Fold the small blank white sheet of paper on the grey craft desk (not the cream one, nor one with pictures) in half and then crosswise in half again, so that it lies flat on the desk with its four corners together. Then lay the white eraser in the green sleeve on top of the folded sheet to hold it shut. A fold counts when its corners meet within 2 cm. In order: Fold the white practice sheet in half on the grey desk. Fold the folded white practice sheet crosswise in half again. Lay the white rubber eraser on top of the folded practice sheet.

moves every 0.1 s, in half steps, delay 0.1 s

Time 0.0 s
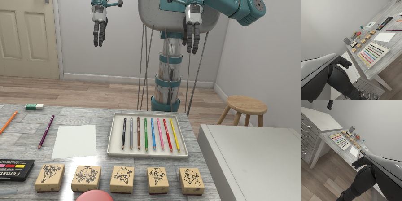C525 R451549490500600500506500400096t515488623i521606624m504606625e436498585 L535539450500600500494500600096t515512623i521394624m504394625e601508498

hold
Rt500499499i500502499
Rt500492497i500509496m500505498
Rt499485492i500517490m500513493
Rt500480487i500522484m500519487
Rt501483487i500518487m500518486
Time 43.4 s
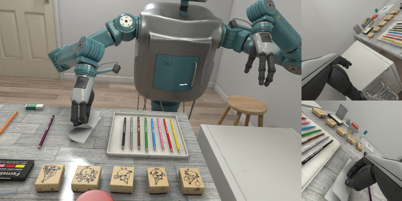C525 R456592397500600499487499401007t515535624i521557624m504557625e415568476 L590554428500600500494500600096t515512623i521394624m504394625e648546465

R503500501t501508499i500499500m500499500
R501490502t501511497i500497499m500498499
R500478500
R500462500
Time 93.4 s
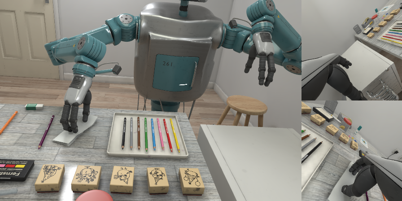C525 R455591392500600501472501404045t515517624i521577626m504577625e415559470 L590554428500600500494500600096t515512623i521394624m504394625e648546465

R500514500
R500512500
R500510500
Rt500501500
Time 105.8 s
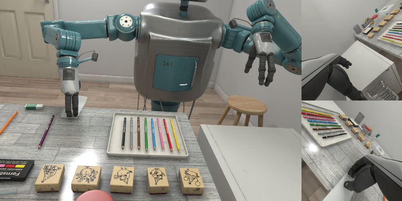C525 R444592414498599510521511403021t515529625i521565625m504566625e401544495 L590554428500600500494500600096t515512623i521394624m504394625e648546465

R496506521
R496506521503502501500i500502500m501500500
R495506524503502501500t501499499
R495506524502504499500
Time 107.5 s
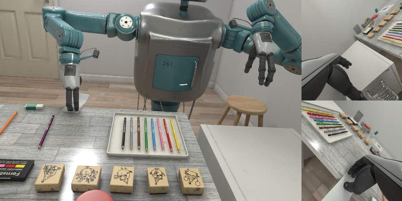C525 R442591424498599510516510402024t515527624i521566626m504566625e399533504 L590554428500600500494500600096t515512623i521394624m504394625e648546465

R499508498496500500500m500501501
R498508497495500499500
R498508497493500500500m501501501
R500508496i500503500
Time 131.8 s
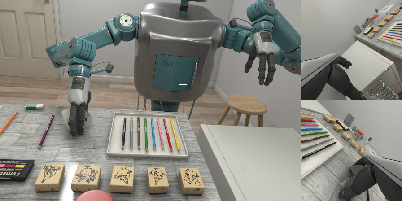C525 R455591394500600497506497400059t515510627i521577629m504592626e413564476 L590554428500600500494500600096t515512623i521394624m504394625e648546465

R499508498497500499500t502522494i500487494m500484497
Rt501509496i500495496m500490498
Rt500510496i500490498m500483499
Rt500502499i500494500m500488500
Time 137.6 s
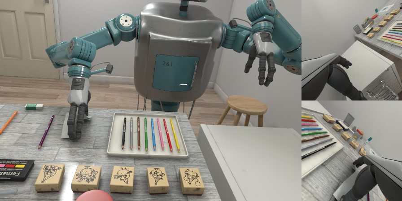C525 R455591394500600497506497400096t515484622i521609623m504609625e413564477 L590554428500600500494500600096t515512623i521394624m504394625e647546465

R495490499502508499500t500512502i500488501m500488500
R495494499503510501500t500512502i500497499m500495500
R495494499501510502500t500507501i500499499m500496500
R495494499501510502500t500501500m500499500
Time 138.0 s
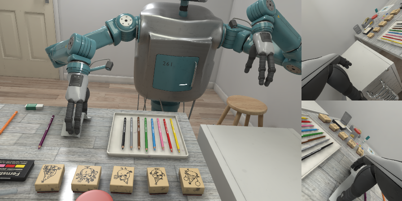C525 R454589393500600498499498400084t515497624i521595625m504596625e414563475 L590554428500600500494500600096t515512623i521394624m504394625e647546465

R495494499502508499500t501511501i500490501m500495500
R495494499502508499500t501522501i500484501m500492500
R496496500502508499500t501522501m500492500
R497496499t500511500m500494500
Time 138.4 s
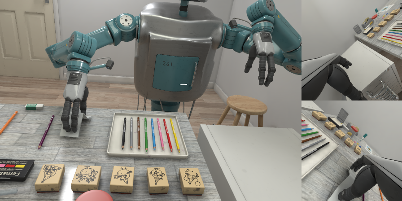C525 R453588393500600499493499400062t516510626i521584626m504590625e414563474 L590554428500600500494500600096t515512623i521394624m504394625e647546465

R497498499500502500500t500503499i500496499m500494500
Rt500501499i500495499m500492500
Rt500501499i500495499m500492500
Rm500494500
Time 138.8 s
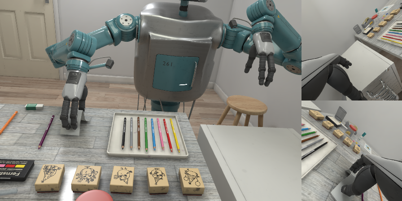C525 R453587393500600499491499400048t516517625i521578625m504582625e414563474 L590554428500600500494500600096t515512623i521394624m504394625e648546465

Ri500497500m500496500
Ri500497500m500497500
Rt500502500i500497500m500497500
R500498500501502502500t500507499i500495499m500496499
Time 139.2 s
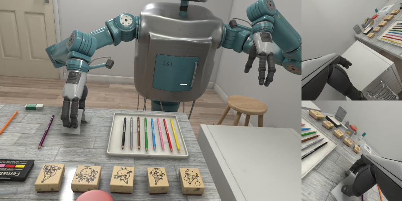C525 R453587393500600499491499400043t516517625i521574625m504576625e414563474 L590554428500600500494500600096t515512623i521394624m504394625e647546465

R500494500t500510498i500493499m500495499
R500490500t500510498i500493499m500495499
R500490500t500508499i500494500m500496500
R500492500i500495500m500496500
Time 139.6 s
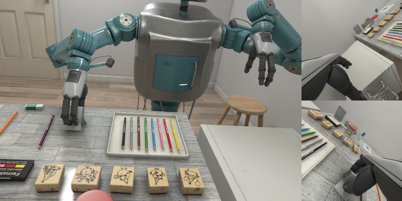C525 R453586393499600500490500400028t516526623i521567625m504571624e415563473 L590554428500600500494500600096t515512623i521394624m504394625e647546465

R500494500502500499500t500505500i500495500m500496500
R500496500t500505499i500495499m500496500
R502496499t500506499i500495499m500496500
Rt500506499i500495499m500496500
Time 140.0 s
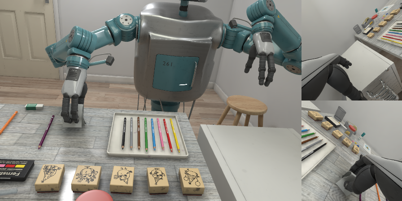C525 R453585393500600500490500400021t516530623i521563624m504567625e415562473 L590554428500600500494500600096t515512623i521394624m504394625e647546465

R500498500
Rt500504499i500496499m500497499
Rt500504499m500497499
Ri500497499m500497499
Ri500497500
Rt500503500m500498500
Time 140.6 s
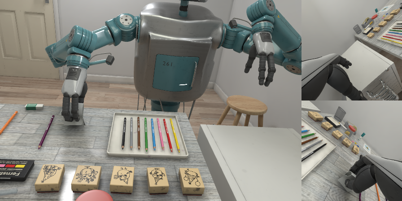C525 R453584393500600500490500400010t516535622i521558624m504562624e415562473 L590554428500600500494500600096t515512623i521394624m504394625e647546465

hold
Rt500503500i500497499m500498500
Rt500504499i500496499m500497500
hold
Rt500504499
Ri500497499m500498499
hold
R500502500t499495501i500505501m500505501
R500506500500502500500t499480503i500520503m500517502
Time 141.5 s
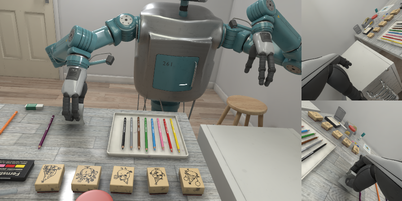C525 R453584393500600500490500400005t516538622i521556624m504559624e415562473 L590554428500600500494500600096t515512623i521394624m504394625e647546465

R500508500t499471502i500529501m500521501
R500508500500502500500t500473501i500526500m500523500
R500506500t500481499i500514499m500517499
R500504500498502501500t500493499m500508499
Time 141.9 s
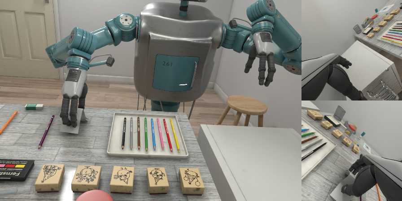C525 R453586393500600500489500401060t515509625i521585626m504584626e415563473 L590554428500600500494500600096t515512623i521394624m504394625e648546465

R500504500t500499500m500501500
R500504500499502498500
hold
R500502500500502500500t500501500
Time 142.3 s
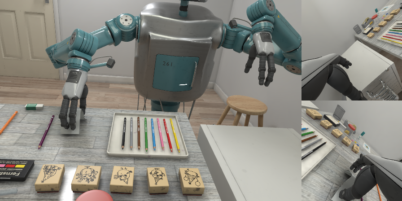C525 R453587393500600500488500401067t515505624i521587626m504588625e415563473 L590554428500600500494500600096t515512623i521394624m504394625e647546465

hold
hold
hold
R500502500
hold
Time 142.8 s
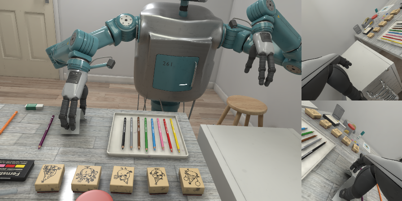C525 R453587393500600500487500401066t515506624i521587626m504587625e415563473 L590554428500600500494500600096t515512623i521394624m504394625e648546465

hold
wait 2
R500498500
hold
R501494502
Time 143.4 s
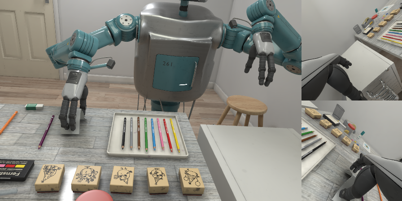C525 R453587393500600500487500401066t515506624i521587626m504587625e415563473 L590554428500600500494500600096t515512623i521394624m504394625e648546465

R501492502
R502488503
R500488504
R499490503
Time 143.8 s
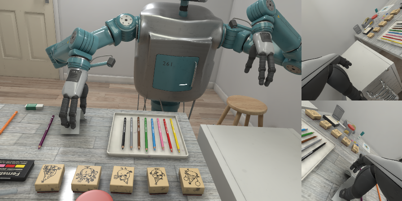C525 R453585394500600500487500401066t515506624i521587626m504587625e415563473 L590554428500600500494500600096t515512623i521394624m504394625e647546465

R499492503
R501492502
hold
hold
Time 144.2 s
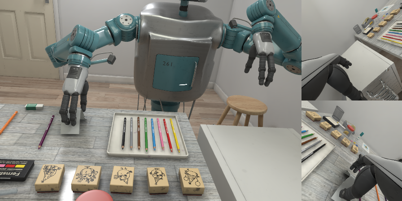C525 R453583394500600500487500401066t515506624i521587626m504587625e415562473 L590554428500600500494500600096t515512623i521394624m504394625e647546465

R500500500
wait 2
R496498500500494500500t500505500i500495500m500495500
R491496501500488500500i500490500
R488494503500486500500i500496500m500495500
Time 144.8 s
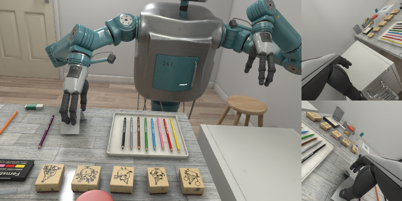C525 R453583394500600500489500401064t515507624i521587626m504586626e414562473 L590554428500600500494500600096t515512623i521394624m504394625e647546465

R489496502500486500500t500504500i500495500m500495500
R494498501t500504500m500495500
R498500501502496499500t500504500
Rt500502500i500498500m500499500
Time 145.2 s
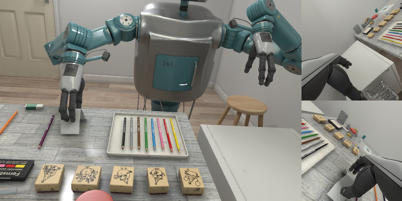C525 R451582395500600500498500400050t515513624i521579626m504579626e413561475 L590554428500600500494500600096t515512623i521394624m504394625e648546465

Rt500506499i500495499m500497499
Rt500501500i500499500m500499500
Rt500504500i500495500m500495500
R500502500t500504500i500496500m500495500
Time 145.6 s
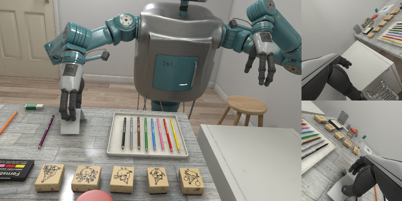C525 R451582395500600500498500400044t515517624i521576625m504577625e413561475 L590554428500600500494500600096t515512623i521394624m504394625e647546465

Ri500495500m500495500
Rt500504500i500495500m500495500
Rt500504500i500495500m500495500
R500498500i500495500m500495500
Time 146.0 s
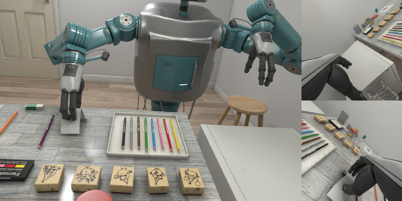C525 R451583395500600500498500400034t515521624i521570625m504570625e413561475 L590554428500600500494500600096t515512623i521394624m504394625e647546465

Rt500504500i500495500m500495500
R500496500t500504500i500495500m500495500
R500496500t500504500i500495500m500495500
R500496500t499504500i500495500m500495500
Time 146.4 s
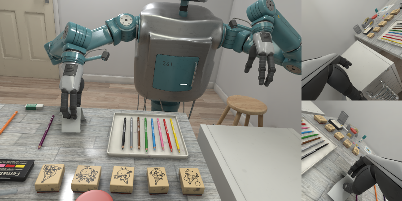C525 R451582395500600500498500400024t516525624i521564626m504565626e413560475 L590554428500600500494500600096t515512623i521394624m504394625e647546465

R500496500t499505500i500494500m500494500
R500496500t500505500i500494500m500494500
R500496500t500506500i500494500m500493500
R500496500t500506500i500493500m500493499
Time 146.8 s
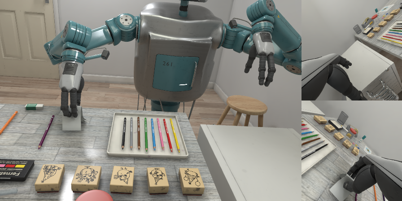C525 R451581395500600500498500400016t515528625i521558626m504559626e413560475 L590554428500600500494500600096t515512623i521394624m504394625e647546465

Rt500507499i500492499m500492498
R500498500t500508499i500492498m500492498
R500498500t499504499i499492498m500493499
R500498500t499502499m500493499
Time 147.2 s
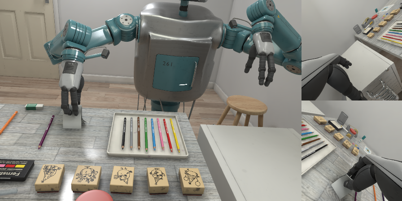C525 R451581395500600500498500400006t516532625i522553626m504553626e413560475 L590554428500600500494500600096t515512623i521394624m504394625e647546465

Rt500505499i499497499m501498499
Rt500510498i499495498m501497498
Rt501515496i499493497m501496497
Rt501516496i499493497
